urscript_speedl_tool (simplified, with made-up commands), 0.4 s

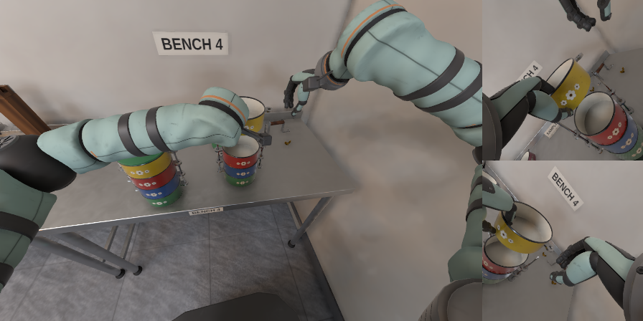R 136 196 387, -6 98 17, -29 -18 94, 18, tips 13 24 105, 18 55 105, 4 54 105. L -3 260 371, 4 93 37, -6 37 -93, 1, tips 13 -31 104, 18 -42 105, 3 -45 105. Base. Camera 525, 2 71 70, 100 -3 0

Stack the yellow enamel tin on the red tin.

right: speedl(in_tool([0.000, 0.000, 0.000, 0.00, 0.00, 0.00]), a=5)
right: rq_move(198)
right: set_thumb([0.000, 0.000, 0.000])
right: set_index([0.000, 0.000, 0.000])
right: set_middle([0.000, 0.000, 0.000])
left: speedl(in_tool([-0.001, 0.029, 0.079, -0.07, 0.00, 0.01]), a=5)
left: rq_move(255)
left: set_thumb([0.000, 0.000, 0.000])
left: set_index([0.001, -0.003, 0.000])
left: set_middle([0.000, 0.000, 0.000])
set_base([0.000, 0.000, 0.000])
